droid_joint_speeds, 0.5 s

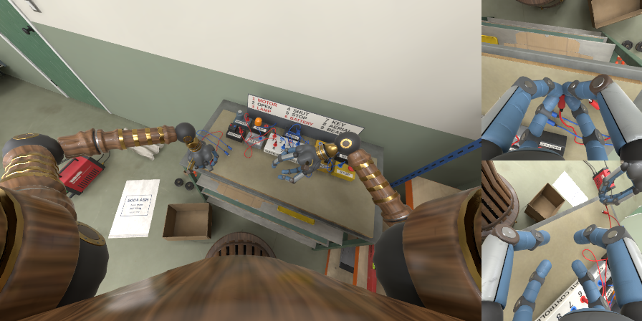R joints 96 45 -105 125 83 -81 30, 462 -182 217, 0 71 -71, 100 0 0, 58, tips 0 -39 179, 39 0 179, 0 38 179, -39 0 179. L joints 55 73 -118 114 66 -63 4, 543 168 100, 1 -19 -98, -47 87 -17, 9, tips 0 13 174, 10 0 173, 3 -16 175, -16 4 176. Torso joints 570. Base. Head 0 60. Camera 102 0 918, 50 0 -87, 0 -100 0

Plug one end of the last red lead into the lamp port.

[-0.01, 0.00, 0.00, -0.01, 0.00, 0.00, 0.00, 0.70, 0.000, 0.000, 0.000, 0.000, 0.000, 0.000, 0.000, 0.000, 0.000, 0.000, 0.000, 0.000, 0.05, -0.05, -0.19, 0.26, -0.07, 0.57, -1.11, 1.00, 0.000, 0.000, 0.000, 0.000, 0.000, 0.000, 0.000, 0.000, 0.000, 0.000, 0.000, 0.000, 0.003, 0.000, 0.000, -0.002, 0.00, 0.00]
